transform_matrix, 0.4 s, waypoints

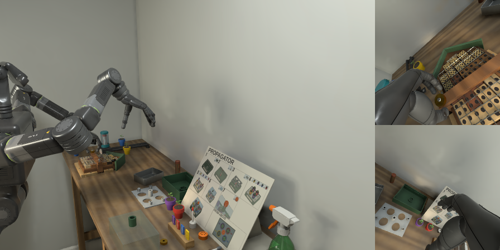R 525 -141 383, 0 0 -100, 100 9 0, 96, tips 15 -12 123, 21 106 124, 4 106 125, -13 107 122, -28 104 102. L 324 498 84, -1 0 -100, -99 -16 1, 39, tips 17 -20 124, 24 -73 126, 5 -73 125, -10 -41 60, -22 -40 55. Base. Camera 365 -1448 713, 27 93 -25, 96 -28 -1
right matrix: -0.095 0.996 0.000 0.525 0.996 0.095 -0.001 -0.141 -0.001 0.000 -1.000 0.383; gripper: 0.096; thumb: 0.015 -0.012 0.123; index: 0.021 0.106 0.124; middle: 0.004 0.106 0.125; ring: -0.013 0.107 0.122; little: -0.028 0.104 0.102
left matrix: 0.158 -0.987 -0.005 0.324 -0.987 -0.158 -0.001 0.498 0.000 0.005 -1.000 0.084; gripper: 0.039; thumb: 0.017 -0.020 0.124; index: 0.024 -0.073 0.126; middle: 0.005 -0.073 0.125; ring: -0.010 -0.041 0.060; little: -0.022 -0.040 0.055
base: 0.000 0.000 0.000

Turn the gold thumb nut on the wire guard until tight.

right matrix: -0.095 0.995 -0.001 0.525 0.996 0.095 0.000 -0.140 0.000 -0.001 -1.000 0.383
left matrix: 0.158 -0.987 -0.006 0.323 -0.987 -0.158 0.000 0.500 -0.001 0.006 -1.000 0.085; gripper: 0.038; thumb: 0.016 -0.020 0.124; index: 0.023 -0.073 0.126; middle: 0.006 -0.073 0.125; ring: -0.010 -0.041 0.065; little: -0.022 -0.040 0.058
